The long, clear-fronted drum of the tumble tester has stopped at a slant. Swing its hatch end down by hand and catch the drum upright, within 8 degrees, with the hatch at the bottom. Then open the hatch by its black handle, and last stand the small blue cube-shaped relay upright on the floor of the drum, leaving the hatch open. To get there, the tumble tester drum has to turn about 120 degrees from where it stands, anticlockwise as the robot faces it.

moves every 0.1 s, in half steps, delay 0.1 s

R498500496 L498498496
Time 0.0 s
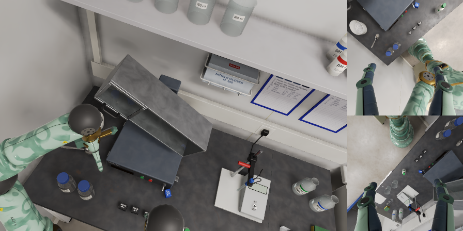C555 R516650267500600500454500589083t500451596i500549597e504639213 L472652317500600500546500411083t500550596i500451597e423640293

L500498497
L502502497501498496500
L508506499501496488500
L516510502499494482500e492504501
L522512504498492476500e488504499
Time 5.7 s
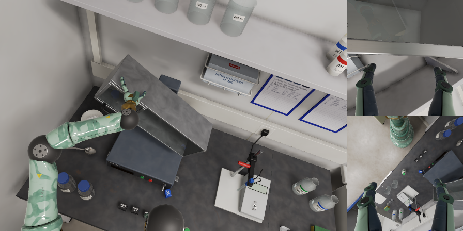C555 R516650266500600500454500589083t500450596i500549597e504639213 L492662389501522598415449512083t500550596i500451597e435664321

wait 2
L498494493
hold
L498496493
hold
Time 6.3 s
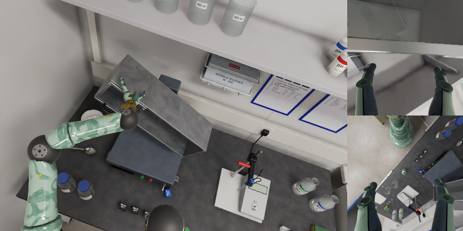C555 R516650267500600500454500589083t500450596i500549597e504639213 L492662389501522598415449512083t500550596i500451597e435664321

hold
L490504500498500493500
L478512503497500485500
L469518507494500478500
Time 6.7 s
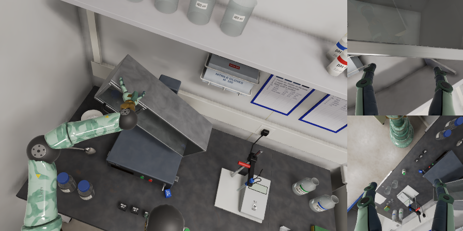C555 R516650266500600500454500589083t500450596i500549597e504639213 L490663389502523597412453513083t500550596i500451597e432666322

L465522509494498475500
L461530511492496474500
L457540512491496473500
L456546514488496470500
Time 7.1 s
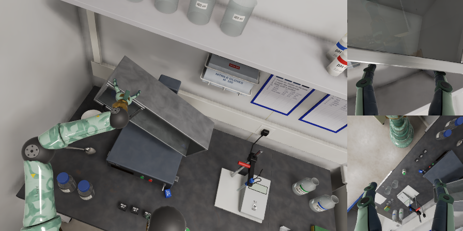C555 R517650266500600500454500589083t500450596i500549597e504639213 L484667391506525597406468514083t500549597i500451597e426673323

L459548514487494467500
L462550513487494467500t500502499
L465552513487494467500t500503499
L466554511487494467500
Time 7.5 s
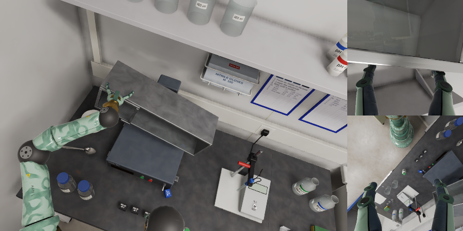C555 R516650266500600500454500589083t500450596i500549597e504639213 L477674393509529595402487513083t500548597i500451597e420682325

L469556511487496467500
L471558511487496467500t500504498
L474560510486494466500t500505498
L475560509486494466500
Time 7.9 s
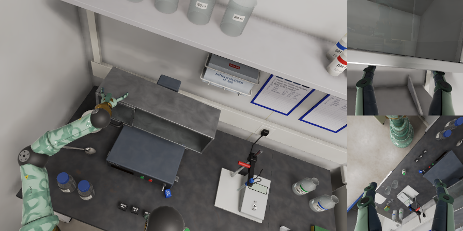C555 R516650266500600500454500589083t500450596i500549597e504639213 L472683395513533594401506512083t500548597i500451597e417694325

L478562508486496466500t500505498
L482562507486496469500
L485562506486496469500t500506497
L488562506486496466500
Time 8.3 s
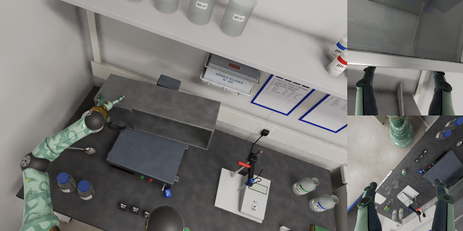C555 R516650266500600500454500589083t500450596i500549597e504639213 L469692397518536592404525509083t500548597i500451597e416706324

L490562503486496466500
L493564502485496468500t500506497
L496564502485496468500e500548487
L500564500486496469500e498544486
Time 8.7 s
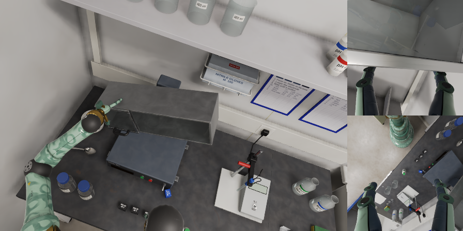C555 R516650266500600500454500589083t500450596i500549597e504639213 L467702397523538589410544505083t500549596i500451597e415715322

L501564498486496469500t500506498
L505562496485498468500
L508562496486498466500t500507498
L511562496486496469500t500507497
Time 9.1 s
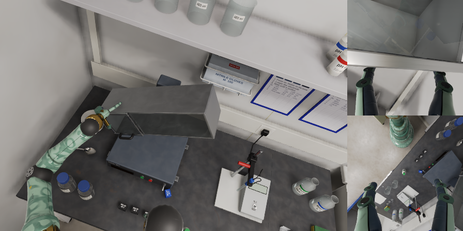C555 R515650266500600500454500589083t500450596i500549597e504639213 L468712398530539587420560500083t500549597i500451597e416723320

L514562495486496469500
L518560493485498468500
L521560493485498468500
L523558493486498469500t500508496
